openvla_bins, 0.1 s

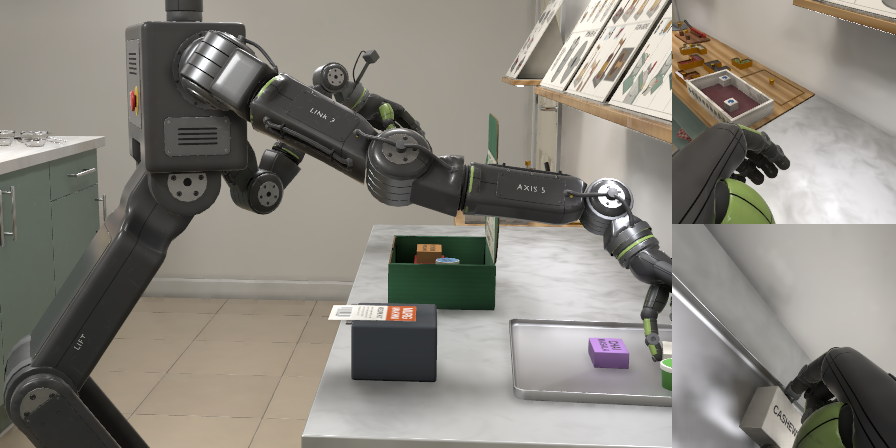R 457 172 1332, -12 96 -25, 96 4 -29, 21, tips 15 21 124, 15 71 125, 7 44 66, -10 40 59, -21 40 53. L 164 -182 2188, 55 79 -26, -57 14 -81, 62, tips 15 -9 125, 21 -85 126, 4 -86 125, -12 -86 122, -27 -88 109. Base. Camera 415, 0 -99 -17

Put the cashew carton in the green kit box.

128 125 127 128 128 128 16 128 128 128 128 128 128 128 128 128 128 128 128 128 128 128 128 128 128 128 128 128 164 128 128 128 128 128 128 128 128 128 128 128 128 128 128 128 128 128 128
